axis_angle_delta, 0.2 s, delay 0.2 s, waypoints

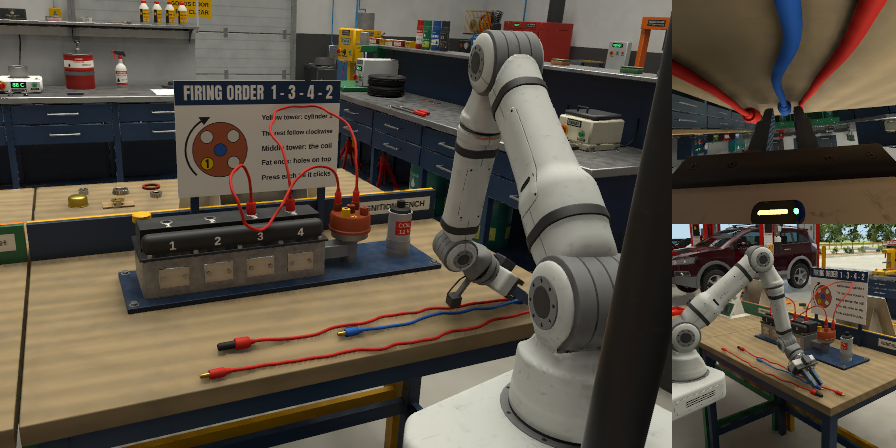R 407 -359 22, -15 -81 -57, 98 -19 1, 23. Base. Camera -302 648 559, 77 -56 -32, -58 -82 4

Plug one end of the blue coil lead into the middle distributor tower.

position: 0.9 5.0 3.7; rotation: 0.87 0.47 -0.16 0.6; gripper: 2.8
base: 0.1 0.0 0.0
